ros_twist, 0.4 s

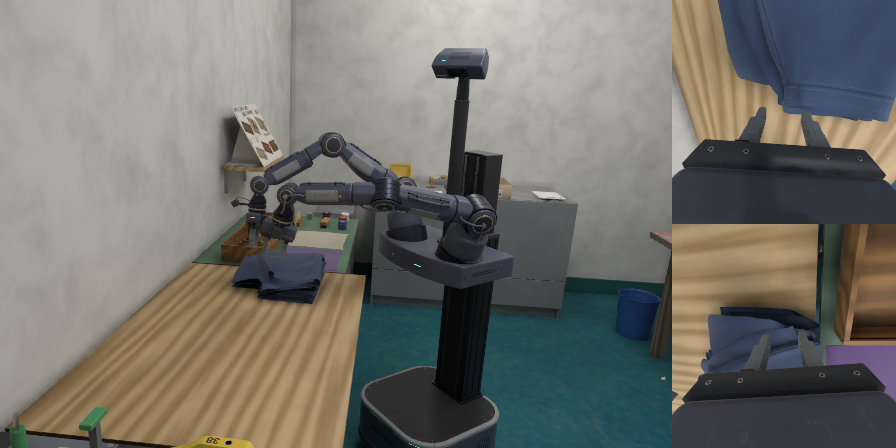R 619 -375 115, 15 8 -99, -61 -78 -16, 40. L 654 -138 144, 19 -15 -97, -76 60 -24, 50. Base. Camera 1374 1363 716, -52 -81 -26, -84 53 4

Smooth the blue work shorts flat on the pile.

right_twist: {linear: {x: -0.011, y: -0.005, z: -0.032}, angular: {x: 0.19, y: -0.09, z: 0.01}}
right_gripper: {position: 0.035}
left_twist: {linear: {x: -0.010, y: -0.016, z: -0.049}, angular: {x: 0.00, y: 0.00, z: 0.00}}
left_gripper: {position: 0.044}
cmd_vel: {linear: {x: 0.000, y: 0.000}, angular: {z: 0.000}}
